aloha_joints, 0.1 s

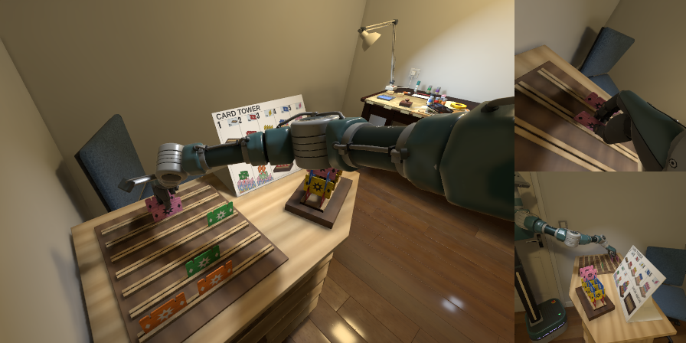R joints 60 45 -73 64 40 -55 61, 683 -360 64, -1 -1 -100, 87 -49 0, 0, tips 15 40 124, 24 53 125, 6 53 125, -10 40 60, -21 40 54. Torso joints 764. Base. Camera 253 30 544, 29 -78 -56, -93 -36 2
[1.044, 0.787, -1.269, 1.117, 0.696, -0.958, 1.069, 0.00, 0.015, 0.040, 0.124, 0.024, 0.053, 0.125, 0.006, 0.053, 0.125, -0.010, 0.040, 0.060, -0.021, 0.040, 0.054, 0.764, 0.000, 0.000, 0.000]

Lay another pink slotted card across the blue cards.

[1.069, 0.818, -1.252, 1.173, 0.713, -1.009, 1.056, 0.01, 0.016, 0.052, 0.120, 0.022, 0.047, 0.123, 0.006, 0.049, 0.123, -0.010, 0.041, 0.057, -0.021, 0.041, 0.052, 0.764, 0.000, 0.000, 0.000]
